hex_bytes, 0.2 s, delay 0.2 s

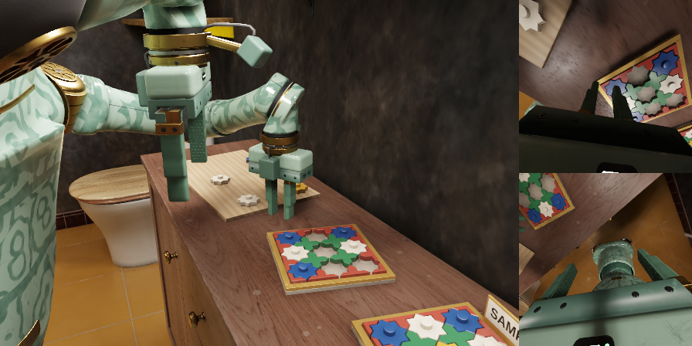R -86 169 457, 0 100 0, -4 0 -100, 110. L 31 350 713, 0 100 0, 81 0 -59, 25. Base. Camera 1169, -1 36 93, 100 3 0

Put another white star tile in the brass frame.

80080080080080080000091F5D9803800800800C56800800800
